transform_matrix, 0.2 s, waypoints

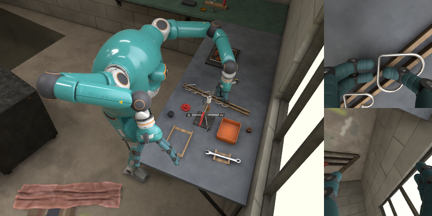R 367 -496 273, 41 -33 -85, 89 34 30, 126, tips 0 -75 146, 12 74 147, -12 74 147. L 482 177 10, 0 0 -100, 56 -83 1, 13, tips 0 15 128, 12 -15 131, -12 -15 131. Base. Camera 548 -902 1075, -25 61 -75, 92 40 2
right matrix: -0.190 0.893 0.407 0.367 0.881 0.338 -0.331 -0.496 -0.433 0.295 -0.852 0.273; gripper: 0.126; thumb: 0.000 -0.075 0.146; index: 0.012 0.074 0.147; middle: -0.012 0.074 0.147
left matrix: 0.830 0.558 0.004 0.482 0.558 -0.830 -0.005 0.177 0.001 0.006 -1.000 0.010; gripper: 0.013; thumb: 0.000 0.015 0.128; index: 0.012 -0.015 0.131; middle: -0.012 -0.015 0.131
base: 0.000 0.000 0.000

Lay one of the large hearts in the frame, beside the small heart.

right matrix: -0.190 0.893 0.407 0.367 0.881 0.338 -0.331 -0.495 -0.434 0.295 -0.851 0.273
left matrix: 0.830 0.558 0.000 0.482 0.558 -0.830 0.000 0.178 0.000 0.000 -1.000 0.010; gripper: 0.005; thumb: 0.000 0.013 0.130; index: 0.012 -0.009 0.130; middle: -0.012 -0.010 0.131
base: 0.000 0.000 -0.001
